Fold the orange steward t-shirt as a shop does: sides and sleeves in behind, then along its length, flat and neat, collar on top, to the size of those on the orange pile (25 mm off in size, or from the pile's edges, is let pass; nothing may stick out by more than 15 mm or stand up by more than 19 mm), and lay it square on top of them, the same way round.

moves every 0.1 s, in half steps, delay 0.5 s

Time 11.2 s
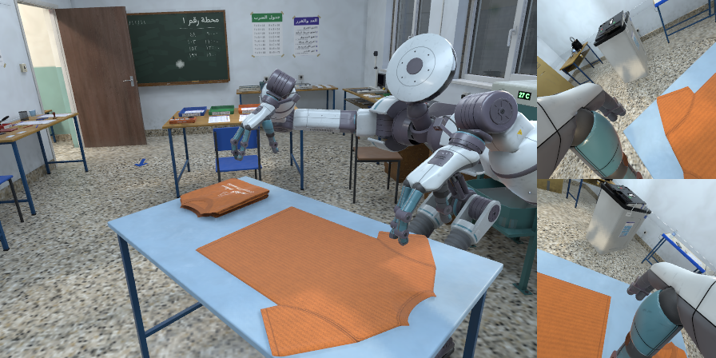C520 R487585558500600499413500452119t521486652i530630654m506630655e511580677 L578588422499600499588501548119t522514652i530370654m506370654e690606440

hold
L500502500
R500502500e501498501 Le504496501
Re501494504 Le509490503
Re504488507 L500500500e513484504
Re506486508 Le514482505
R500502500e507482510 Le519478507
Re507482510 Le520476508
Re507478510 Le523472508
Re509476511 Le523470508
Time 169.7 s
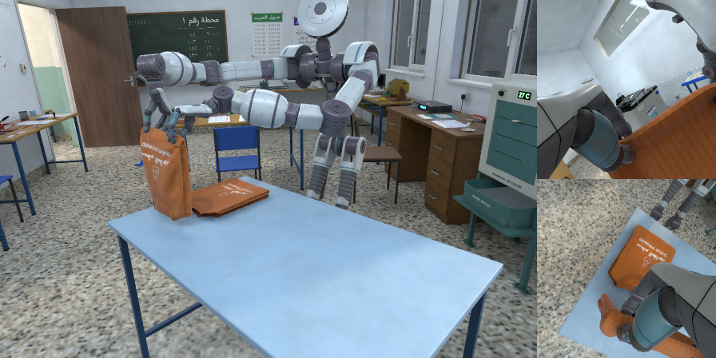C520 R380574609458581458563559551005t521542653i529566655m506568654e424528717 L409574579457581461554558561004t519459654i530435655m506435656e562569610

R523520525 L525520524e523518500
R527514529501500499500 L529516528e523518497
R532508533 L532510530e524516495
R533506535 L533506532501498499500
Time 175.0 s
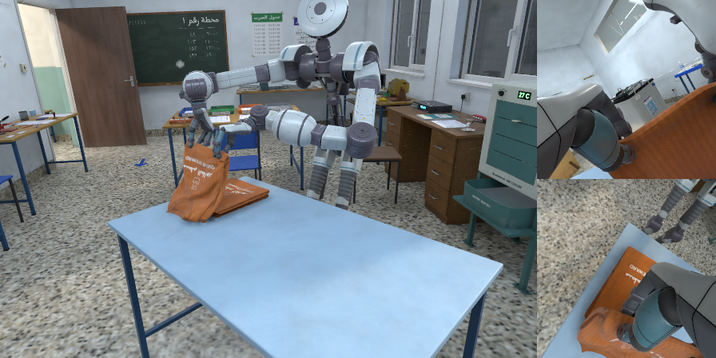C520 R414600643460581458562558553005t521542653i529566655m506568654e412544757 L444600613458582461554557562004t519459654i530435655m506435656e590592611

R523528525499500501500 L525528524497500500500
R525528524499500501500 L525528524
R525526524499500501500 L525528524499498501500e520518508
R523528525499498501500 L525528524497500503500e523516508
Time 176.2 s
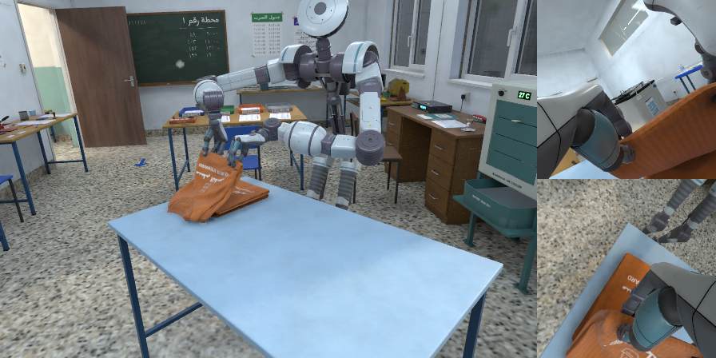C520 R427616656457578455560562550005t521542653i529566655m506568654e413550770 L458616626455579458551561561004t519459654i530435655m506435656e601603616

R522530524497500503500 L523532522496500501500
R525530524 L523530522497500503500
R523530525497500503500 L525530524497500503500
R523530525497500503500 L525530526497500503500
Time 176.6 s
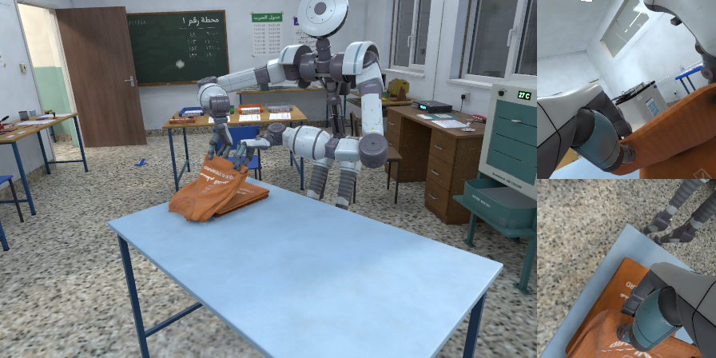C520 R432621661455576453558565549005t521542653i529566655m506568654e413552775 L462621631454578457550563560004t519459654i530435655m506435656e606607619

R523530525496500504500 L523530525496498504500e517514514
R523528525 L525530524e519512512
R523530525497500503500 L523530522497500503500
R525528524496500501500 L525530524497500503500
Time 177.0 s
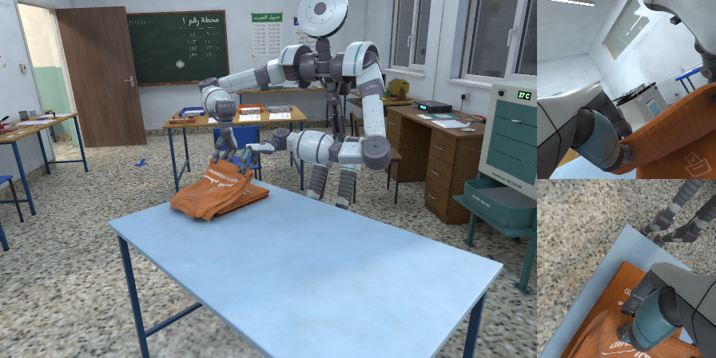C520 R436627665454575452558566548005t521542653i529566655m506568654e414554778 L466627635453576455549565558004t519459654i530435655m506435656e610610622

R525526524496500504500 L525528524494500503500
R523524525496500504500e502502516 L525526524494500503500
R520524522 L522524521497500503500
R519522521497500503500 L520522519497500503500
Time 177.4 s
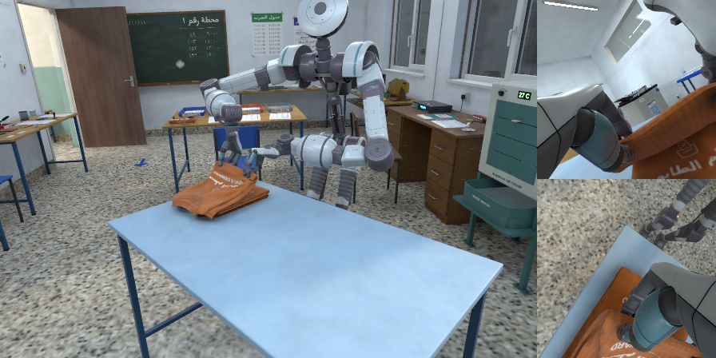C520 R441633670452572450556569546005t521542653i529566655m506568654e415557782 L472633640451574453547567557004t519459654i530435655m506435656e614613625

R517518517 L517518517497500503500e511506508
R516516515497500503500 L516516515497500503500e509504505
R513512512 L512512511
R510512513 L512512511499500501500
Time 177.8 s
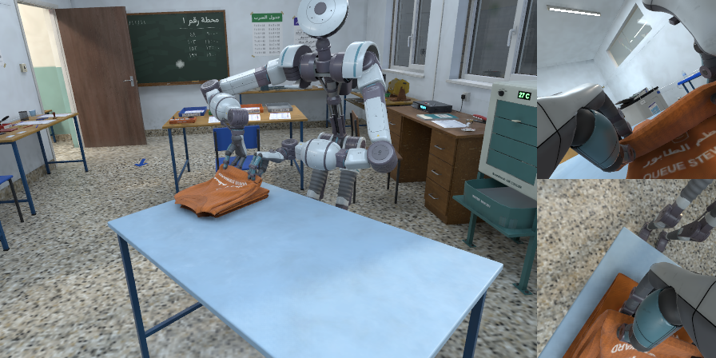C520 R446638674450570449554571545005t521542653i529566655m506568654e415558785 L476638644449571451545570555004t519459654i530435655m506435656e618616628

R506506508497500500500 L507506507
R503504506 L506506506
R503502503
R503502503 L503504503
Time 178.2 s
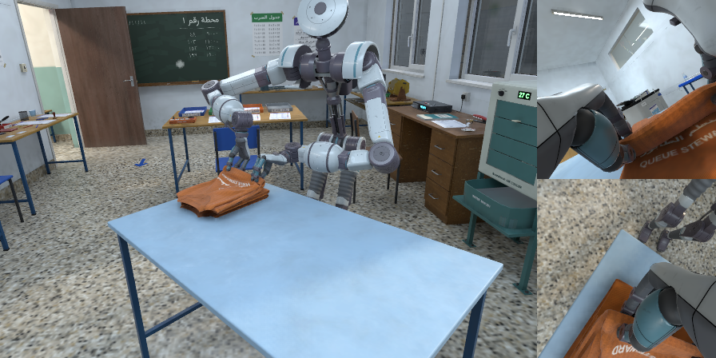C520 R449641677449568448553573544005t521542653i529566655m506568654e416559787 L479641647448569450544572554004t519459654i530435655m506435656e620617630

hold
hold
hold
hold
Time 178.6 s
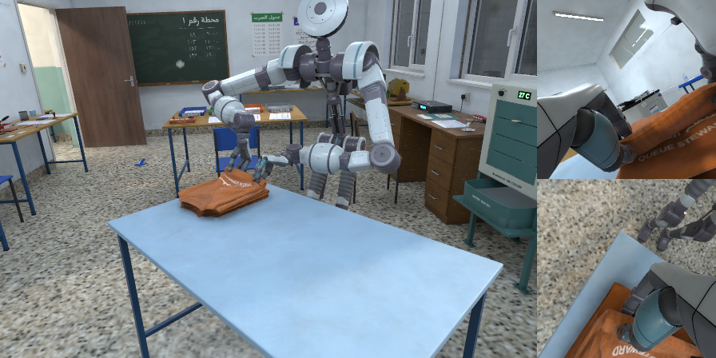C520 R449642678449568447553573543005t521542653i529566655m506568654e416560788 L480642648447569450544572553004t519459654i530435655m506435656e621618631

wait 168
R500502503 L503500500
R503504506 L503502500
R504506507 L504504501
R506506506 L503504503
R506506506 L504504501
R506506506 L504504501
R504504507 L504504501
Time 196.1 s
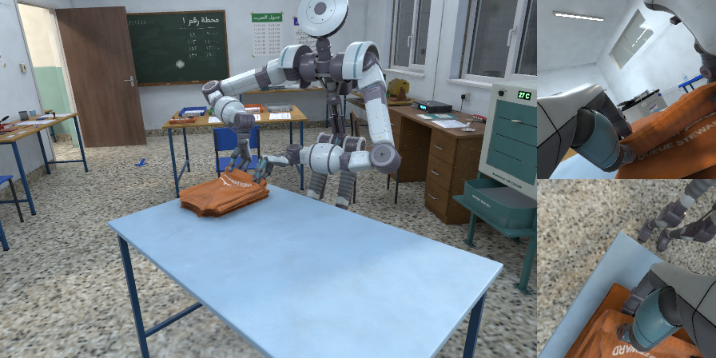C520 R450643679449568447553573543005t521542653i529566655m506568654e416560788 L480642648447569450544572554004t519459654i530435655m506435656e622618631

R503504506
R503502506
hold
hold
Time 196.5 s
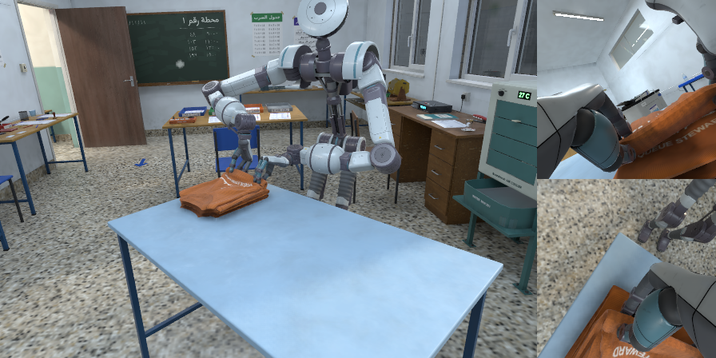C520 R451644680449568447553573543005t521542653i529566655m506568654e416561789 L481643649448569450544572554004t519459654i530435655m506435656e622619631

hold
hold
Rt502518495i500489496m500495498 L501502501t504480494i500511496m500507496
Rt502508497i500500498m500503499 Lt503491497i500500499m500498498
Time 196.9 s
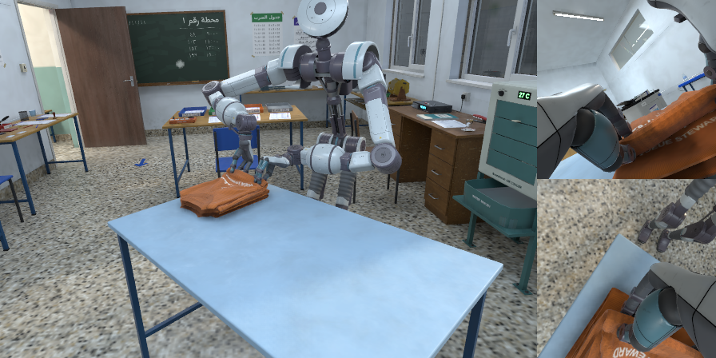C520 R452644681449568447553573543005t521542653i529566655m506568654e417561789 L481643649448569450544572554004t519459654i530435655m506435656e622619631

Rt501497500i501513500m500511500 Lt502503499i500487500m500487498
R500500500t501492500i500516500m500513500 Lt502507500i500485500m501486499
Rt501491501i500513500m500511500 Lt501509500i500486499m501486499
Ri500506500m500506500 Lm500493500
Rt500498500i500501500m500501500 Lt500502500i500498500
Ri500499500 Lm500501500
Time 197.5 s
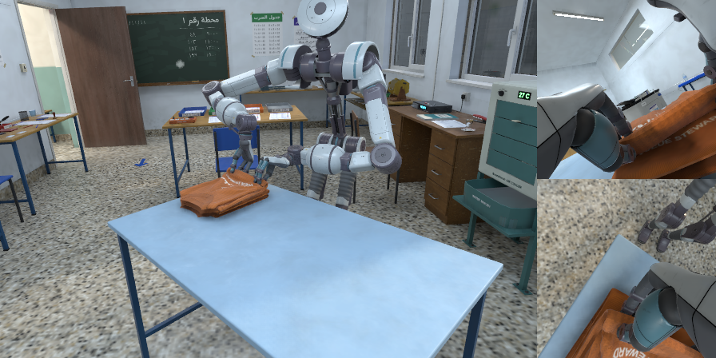C520 R452644681449568447553573543014t521541653i530574655m506575654e417561789 L481644649448569450544572554012t521460653i530427655m506427654e622619631

Lt500499500m500501500
Li500501500
hold
hold
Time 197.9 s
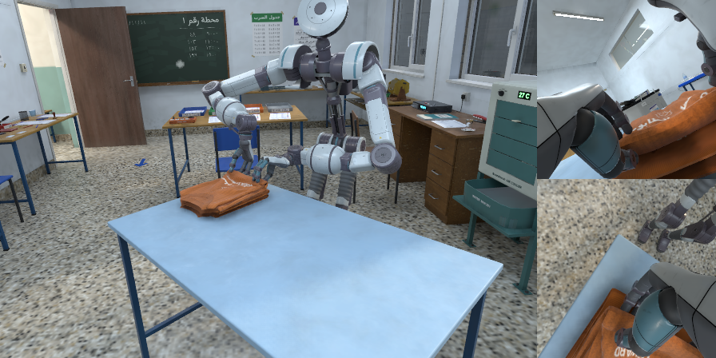C520 R452644681449568447553573543028t522534653i530583655m506583655e417561789 L481644649448569450544572554029t522467653i530417655m506417654e622619631

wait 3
R501500501 L501498501
R504500504 L504498504
R509500508 L509500508
R513500512 L512502511
R516498515 L516500515e507500501
R517498517 L517500517e507500501
R517498517 L519500518e509502503
R519498518 L519502518
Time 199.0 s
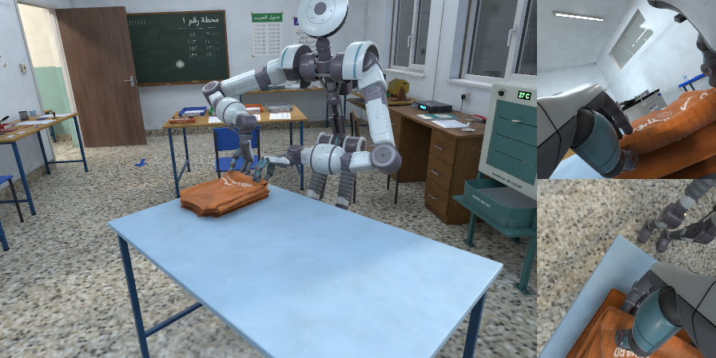C520 R452644681449568447553573543028t522534653i530582655m506582655e417561790 L482643650448569450544572554028t522466653i530418655m506418654e623619632

R519496518 L519498518
R517494517 L517496517
R517494517 L517494517
R517492517 L516492518
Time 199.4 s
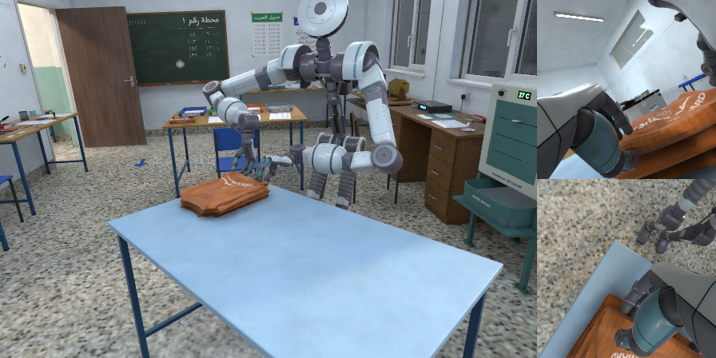C520 R456644684449568447553573543028t522534653i530582655m506582655e417561791 L485644653447569450544572554028t522466653i530418655m506418654e625619632

R517492517 L517490517e506500503
R516492515 L516492515
R513492512 L513492512
R510494510 L509496511
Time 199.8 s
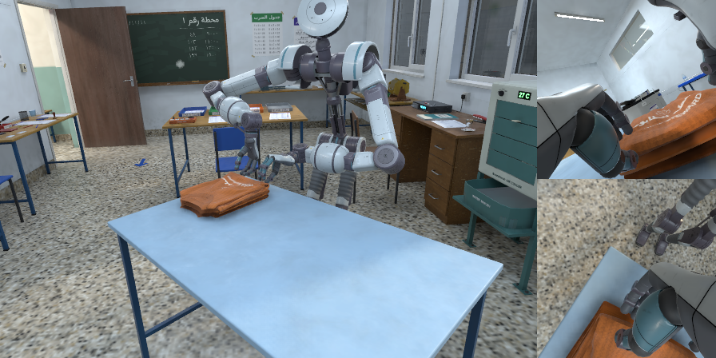C520 R459643687449568447553573543028t522534653i530582655m506582655e417561793 L489643656447569450544572554028t522466653i530418655m506418654e627620634

L504496504
R503498503 L501498501
hold
hold
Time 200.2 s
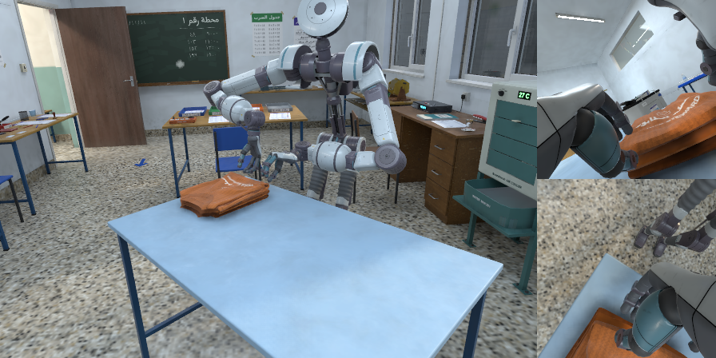C520 R462642691449568447553573543028t522534653i530582655m506582655e417561794 L492641659447569450544572554028t522466653i530418655m506418654e629621634

hold
R499498499
R499494499501502499500
R497486497504504499500
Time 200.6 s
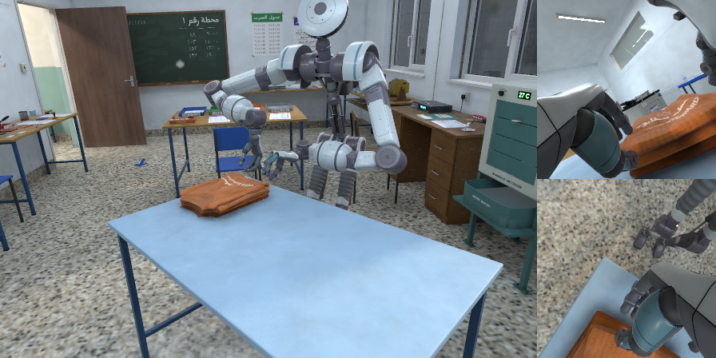C520 R463641692449568447553573543028t522534653i530582655m506582655e418561795 L493641660448569450544572554028t522466653i530418655m506418654e629621635

R499480496506508497500
R496470493507512496500
R491462492508516494500
R487454488511518494500
R486454486513520493500
R484456485513522493500
